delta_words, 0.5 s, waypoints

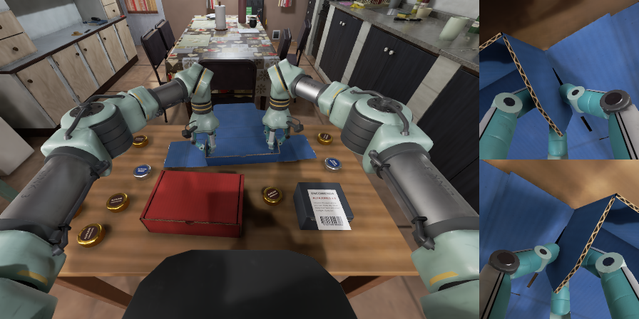R 123 463 528, 1 100 -9, -100 0 -9, 0, tips 0 -8 145, 4 5 145, -5 5 145. L -112 466 508, 1 99 -12, -100 0 -9, 0, tips 0 8 144, 4 -5 145, -5 -5 145. Base. Head 0 45. Camera 517, 0 71 70, 100 0 0

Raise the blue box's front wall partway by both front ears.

R right 4 up 6 near 39 cw 3 open 8t500509495i490493493m511493493 L right 2 up 5 near 27 tipaway 1 cw 3 open 31t500478486i474517477m526517477 B501501500
